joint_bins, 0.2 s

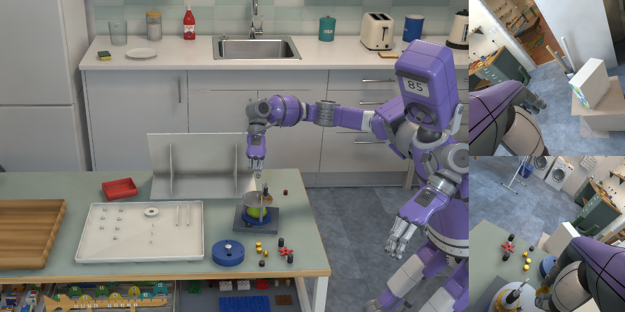R joints 88 65 -50 85 107 -81 -54, 509 -320 205, 0 0 -100, 34 94 0, 2, tips 16 34 124, 16 57 125, 7 45 63, -10 43 55. L joints 49 87 24 126 84 -108 49, 362 385 397, 0 0 -100, -94 -34 0, 96, tips 15 12 123, 21 -106 124, 4 -106 125, -13 -107 122. Torso joints 434. Base. Camera 1018 1305 1169, -22 -86 -47, -97 24 2

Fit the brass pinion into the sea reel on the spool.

118 129 128 129 128 137 121 1 128 128 128 128 128 128 128 128 128 128 128 128 128 128 128 128 128 128 128 255 128 128 128 128 128 128 128 128 128 128 128 128 128 128 128 128
